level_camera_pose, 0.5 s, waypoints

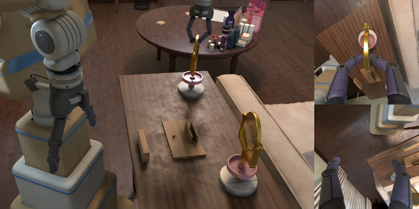R -150 455 485, 0 100 0, 34 0 94, 126, tips 0 -74 146, 0 74 147. L 188 538 1201, -3 100 1, 97 3 -23, 6, tips 0 11 145, 0 -11 146. Base. Camera 791, 3 59 81, 100 -5 0
R463614371500600500534500594126t500500500i500500500 L547634550497600501597503477006t500500500i500500500 B500500500

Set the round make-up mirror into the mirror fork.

L547633550497600501597503477020t500510500i500491500
